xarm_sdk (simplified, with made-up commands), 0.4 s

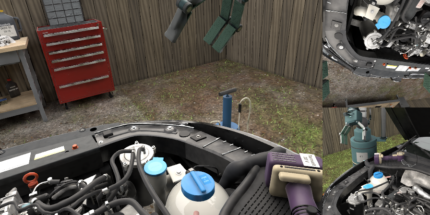R 668 60 1139, 56 6 -82, 34 89 30, 164. Camera 534 613 1265, 34 -82 -45, -94 -34 -10
arm.set_servo_cartesian([667.8, 60.3, 1139.2, 159.8, 28.7, 149.1])
arm.set_gripper_position(850)

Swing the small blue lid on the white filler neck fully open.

arm.set_servo_cartesian([692.1, 54.9, 1117.6, 146.2, 15.1, 124.5])
arm.set_gripper_position(642)
